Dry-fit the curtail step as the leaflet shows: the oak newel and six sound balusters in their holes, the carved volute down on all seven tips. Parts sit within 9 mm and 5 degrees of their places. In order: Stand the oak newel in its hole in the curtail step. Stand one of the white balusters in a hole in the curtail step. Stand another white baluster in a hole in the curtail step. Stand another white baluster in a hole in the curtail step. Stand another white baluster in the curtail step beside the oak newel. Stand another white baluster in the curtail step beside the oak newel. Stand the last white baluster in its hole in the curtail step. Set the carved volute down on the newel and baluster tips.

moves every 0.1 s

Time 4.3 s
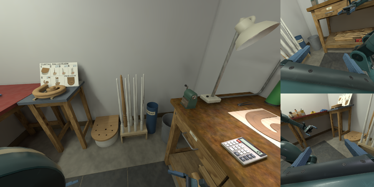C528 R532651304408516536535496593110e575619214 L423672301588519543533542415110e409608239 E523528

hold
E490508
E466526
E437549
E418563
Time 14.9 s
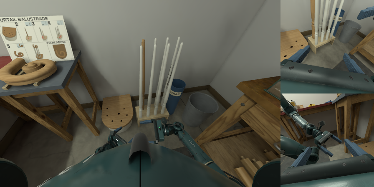C546 R500645314401516497496496600110e575613247 L480670323552547572581499442110e407607236 E500546

B532538522
B531537522
B530536521
B529535520
B528534519
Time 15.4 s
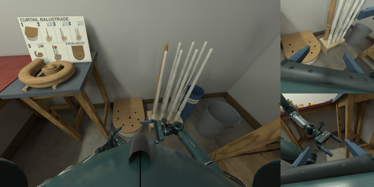C546 R501645314401516497496496600110e575613247 L480670323552547572581499442110e407607236 E500546

B527532518
B525530517
L500500500500500501500 B524528516
B522526515
B520524514
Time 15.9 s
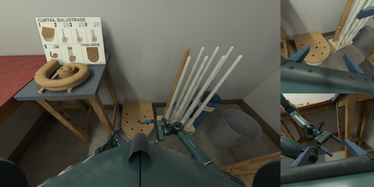C546 R501645314401516497496496600110e575613247 L480670323551547572581500442110e407606237 E500546

B518522513
B517519512
B515517510
B513515509
B511513507
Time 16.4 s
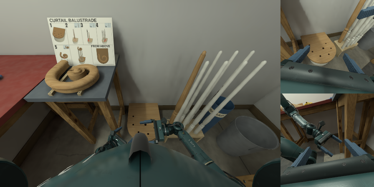C546 R501645314401516497496496600110e575613247 L480670323551547572581500442110e407606237 E500546

B509510506
B506507504
B504505503
hold
hold
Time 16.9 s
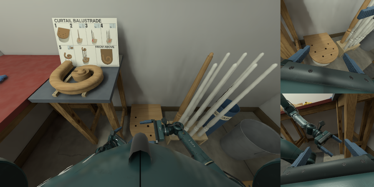C546 R501645314401516497496496600110e575613247 L480670323551547572581500442110e407606237 E500546

hold
R507495506498503499460
R515489513497507497460
R525483520495511496460
R531479525493515495460
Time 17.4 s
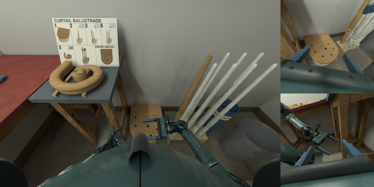C546 R507641319402520506506500600090e579612245 L480670323551547572581500442110e407606237 E500546

R534477528492516495465
R535476528492516495500
R534474528493517494500
R532473526493517494500e519492497
R530471524492517494500e518491500
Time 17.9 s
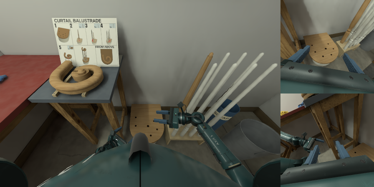C546 R525627333411532531536512592055e591607243 L480670323551547572581500442110e406606237 E500546

R529470523492517494500
R527468522492517495500
R524467521492517495500
R522465519492517494500
R521463517492517494500e510490516
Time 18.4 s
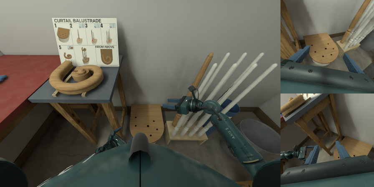C546 R539609345428547551565519574055e602601247 L480670323551547572581500442110e407606237 E500546

R520462515492517495500e506491520
R517461514492517495500e505490525
R515459512492517495500e504488531
R514457511492517494500e502485537
R513457510492517494500
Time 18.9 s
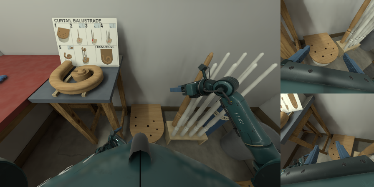C546 R548588352452562562586520547055e604595262 L480670323551547572581500442110e406606237 E500546

R513456510492517495500
R513456509492516495500
R512456509492516494500
R512456509492517494500e500455544
R514456509492517494500e508444537
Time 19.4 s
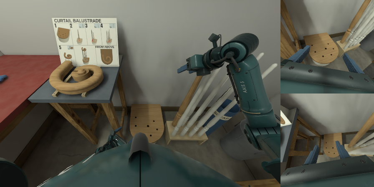C546 R555564357479575563598515516055e603577286 L480670323551547572581500442110e407606237 E500546

R521458512492516494500e510440528
R527462518492516495500e510441519
R535473524493514496500e511448509
R542484528495512496500e511459501
R546493531496509497500e508474498
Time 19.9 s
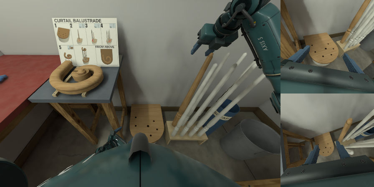C546 R571547367502584554599506486055e609549294 L480670323551547572581500442110e407606237 E500546

R547500532497507497500
R546504533498506497500
R543507531498506498500
R535518525499504498500
R523531517500502498500
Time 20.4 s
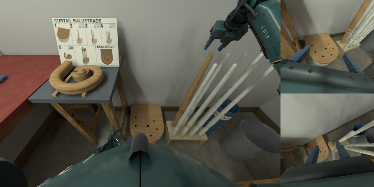C546 R595551383512587549597501474055e608543296 L480670323551547572581500442110e407606237 E500546

R511537509500501499500
R503535503
R500529500
R500522500
R499512500
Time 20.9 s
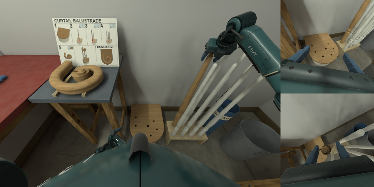C546 R598567385513587548596500473055e610551293 L480670323551547572581500442110e407606237 E500546

R499505500
hold
hold
R500499500500500500460
R500499500500500500460
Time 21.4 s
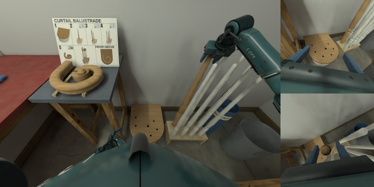C546 R598568385513586548596500473050e610551293 L480670323551547572581500442110e407606237 E500546

R500500500500500500460
R500500500500500500460
R500500500500500500463
hold
R500498500
R500491500
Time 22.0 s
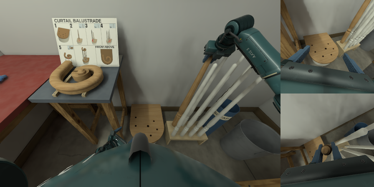C546 R598568385513587548596500473027e610551293 L480670323551547572581500442110e407606237 E500546

R500481500
R499469500
R496462499
R484466499501499500500
R470475499501498500500
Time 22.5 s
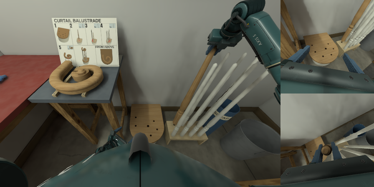C546 R595556385513587548597500474027e607545296 L480670323551547572581500442110e406606237 E500546

R455486497501495501500
R447493495501492501500
R444497491500488501500
R444498489500486501500
R444497490500485500500
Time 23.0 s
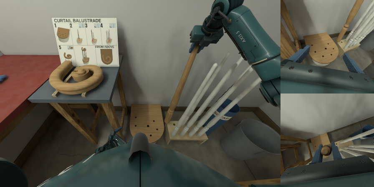C546 R568553382504587550600501491027e600546301 L480670323551547572581500442110e406606237 E500546

R443497494500484499500
R444496497501485499500
R446497498501486500500e474502513
R453499499501489501500
R461504500500492501500
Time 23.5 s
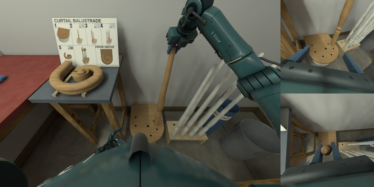C546 R539553381492587549599500517027e588546308 L480670323551547572581500442110e407606237 E500546

R471505500501495500500
R477506499501496499500
R483504498
R487503499
R489501499500499500500
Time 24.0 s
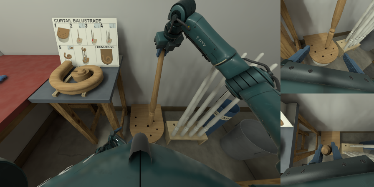C546 R527557381489586549597500523027e582548310 L480670323551547572581500442110e407606237 E500546

R490500499
R493499499
R494498499
R495497499
R496497499
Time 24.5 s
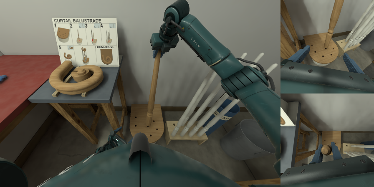C546 R523559381488587549597500523027e579548311 L480670323551547572581500442110e407606237 E500546

R498497499
R499497499
hold
hold
hold
hold
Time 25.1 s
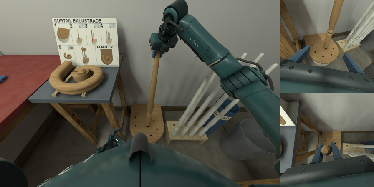C546 R522559381488587549597500523027e579548311 L480670323551547572581500442110e407606237 E500546

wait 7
R500496499
hold
hold
hold
R500498498
R500499497
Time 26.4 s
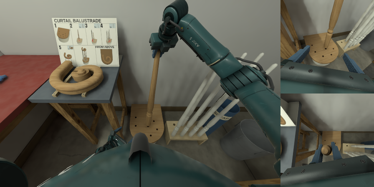C546 R522558381488586549597500523027e579548311 L480670323551547572581500442110e407606237 E500546

R500500497
hold
R500499498
R500499497
R500500497
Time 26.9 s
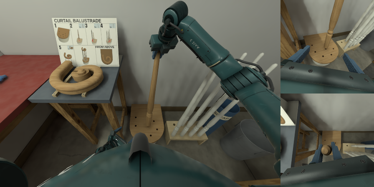C546 R522560380488586549597500523027e579549311 L480670323551547572581500442110e407606237 E500546

R500500498
R500500498
R500500498
R500500499
R500501499
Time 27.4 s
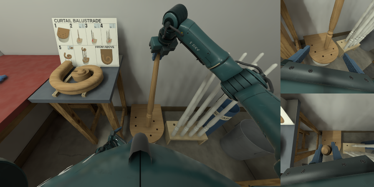C546 R522562380488587549597500523027e580550311 L480670323551547572581500442110e407606237 E500546

R500501499
R500501499
R500500499
hold
hold
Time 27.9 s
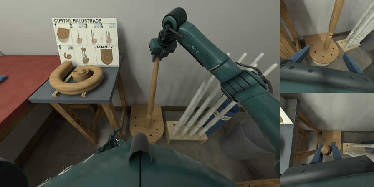C546 R522563380488587549597500523027e580551310 L480670323551547572581500442110e407606237 E500546

hold
R500503501
R499509502500500500500
R498512503
R498509503499500500500
R499504501
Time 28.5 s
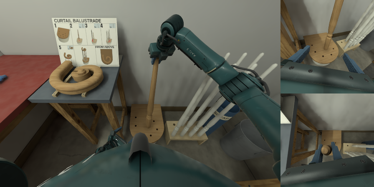C546 R522568381488587548597500523027e580553310 L480670323551547572581500442110e407606237 E500546

hold
hold
hold
R500503500500500500519
hold
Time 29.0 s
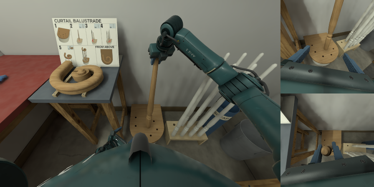C546 R522569381489587548597500523036e580553310 L480670323551547572581500442110e407607237 E500546

hold
R500500500
hold
hold
R500494500
R500485500
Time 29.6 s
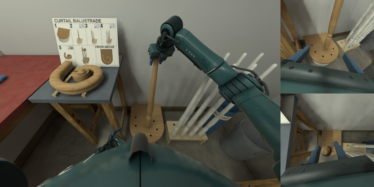C546 R522568381488587548597500523046e580553310 L480670323551547572581500442110e407607237 E500546

R500472500
R501460500
R510459497501502500500
R525468491503505500500
R539481486504508500500
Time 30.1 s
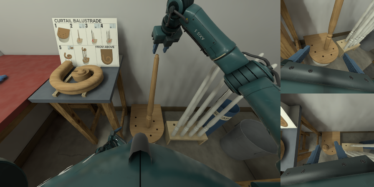C546 R527551380490586550598500520046e581544311 L480670323551547572581500442110e407606237 E500546

R547492483505510500500e535508486
R549498483505511500500e537512482
R550499483505511500500e537512479
R550499482505510500500
R550500482505510500500
